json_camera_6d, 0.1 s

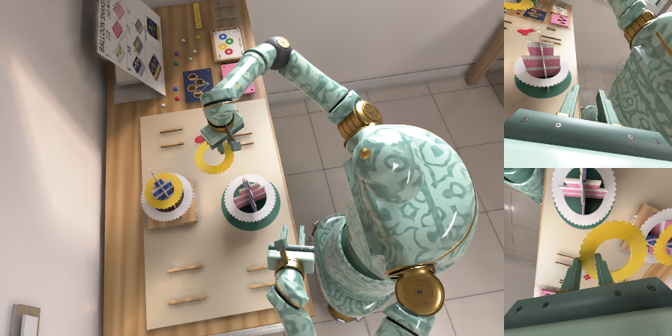R -76 -63 1080, 2 44 90, -76 59 -27, 26. L 110 166 988, 16 -55 82, 99 3 -17, 33. Base. Camera 1128, -3 -44 -90
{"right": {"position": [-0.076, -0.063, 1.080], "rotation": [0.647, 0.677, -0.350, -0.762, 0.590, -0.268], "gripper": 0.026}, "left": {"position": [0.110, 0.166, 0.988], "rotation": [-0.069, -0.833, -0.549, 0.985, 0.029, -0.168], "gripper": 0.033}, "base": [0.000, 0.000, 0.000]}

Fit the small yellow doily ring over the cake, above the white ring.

{"right": {"position": [-0.037, -0.043, 1.051], "rotation": [0.810, 0.514, -0.283, -0.586, 0.736, -0.339], "gripper": 0.001}, "left": {"position": [0.110, 0.166, 0.988], "rotation": [-0.070, -0.833, -0.548, 0.985, 0.030, -0.171], "gripper": 0.033}, "base": [0.000, 0.000, 0.000]}
